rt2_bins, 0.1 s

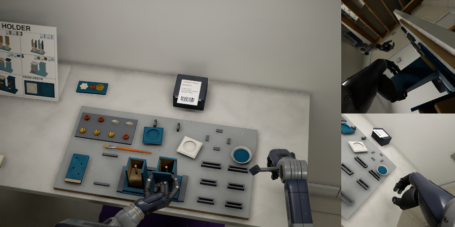R 552 -399 151, 0 0 -100, 98 18 0, 13, tips 15 33 125, 24 60 125, 6 61 125, -10 40 66, -21 39 59. L 476 -50 139, 100 0 2, 0 100 -6, 54, tips 16 -11 124, 24 -79 125, 6 -79 125, -9 -40 59, -21 -39 54. Base. Camera -309 -246 1621, 57 12 -81, 18 -98 -2

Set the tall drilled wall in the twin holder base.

0 128 128 128 128 128 128 220 128 128 128 128 128 128 128 128 128 128 128 128 128 128 128 128 127 127 132 128 128 152 128 128 128 128 128 128 128 128 128 128 128 128 128 128 128 128 128 128
